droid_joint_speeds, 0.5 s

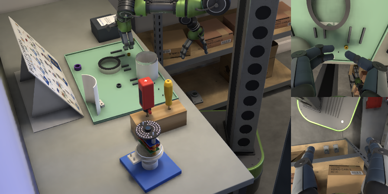R joints 20 -11 38 -22 -58 -30, 116 -246 655, 6 15 -99, 91 40 12, 126, tips 0 -75 146, 12 74 147, -12 74 147. L joints -8 -5 94 36 -71 113, 447 107 936, -1 1 -100, 36 -93 -1, 23, tips 0 21 129, 12 -20 130, -12 -20 131. Torso joints 839. Base. Camera 298 1639 1902, 4 -77 -63, -100 -1 -4

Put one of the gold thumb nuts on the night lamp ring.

[0.00, 0.00, 0.00, 0.00, 0.00, 0.00, 0.00, 0.000, 0.000, 0.000, 0.000, 0.000, 0.000, 0.000, 0.000, 0.000, -0.09, 0.04, -0.19, 0.03, 0.14, -0.05, 0.82, 0.000, 0.000, 0.000, 0.000, 0.000, 0.000, 0.000, 0.000, 0.000, 0.000, 0.000, 0.000, 0.000]
